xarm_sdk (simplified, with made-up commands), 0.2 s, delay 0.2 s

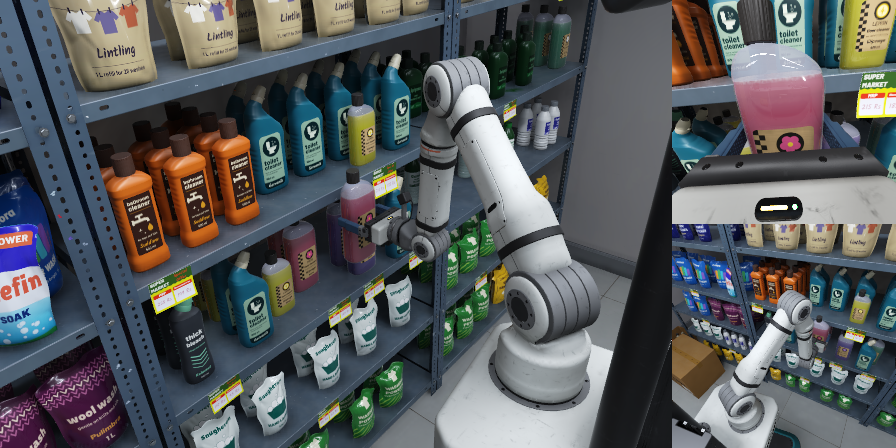R 589 -230 295, 99 -14 0, -14 -99 0, 96. Base. Camera -80 721 921, 54 -69 -49, -81 -58 -6
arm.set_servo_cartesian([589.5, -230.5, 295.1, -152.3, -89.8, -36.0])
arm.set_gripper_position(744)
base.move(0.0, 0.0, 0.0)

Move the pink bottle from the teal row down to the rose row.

arm.set_servo_cartesian([595.4, -210.9, 193.8, -140.9, -89.8, -47.3])
arm.set_gripper_position(669)
base.move(0.1, 0.0, 0.0)
